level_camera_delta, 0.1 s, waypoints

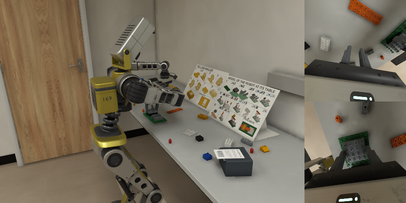R -28 600 1619, -9 98 19, 93 1 38, 63. L 74 531 1777, -1 100 2, -69 0 -73, 24. Base. Camera 644, -1 32 95, 100 4 0

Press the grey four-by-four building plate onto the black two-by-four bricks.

R500505500500500499490 L500500500500499500500 B500500500
